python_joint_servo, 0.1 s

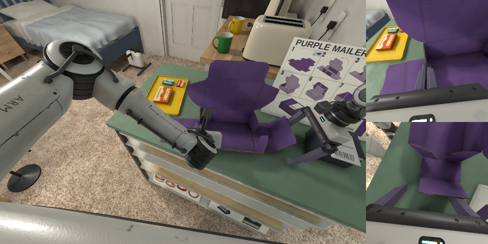R joints 74 66 -87 91 99 -74 -70, 457 -334 20, -1 28 -96, 100 3 0, 128. L joints 88 3 -123 106 30 -83 125, 500 -7 19, 77 1 -63, 2 -100 1, 2. Torso joints 397. Base. Head 8 52. Camera 140 10 499, 61 8 -79, 13 -99 0
right.servo_j([1.300, 1.150, -1.511, 1.591, 1.729, -1.284, -1.215])
right.gripper.move(0.128)
left.servo_j([1.540, 0.049, -2.146, 1.850, 0.528, -1.444, 2.186])
left.gripper.move(0.002)
torso.move(0.397)
base.move(0.000, 0.000, 0.000)
head.move(0.131, 0.908)

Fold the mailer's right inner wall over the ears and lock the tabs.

right.servo_j([1.290, 1.128, -1.507, 1.576, 1.750, -1.281, -1.223])
left.servo_j([1.513, 0.049, -2.161, 1.812, 0.537, -1.394, 2.177])
left.gripper.move(0.000)
torso.move(0.395)
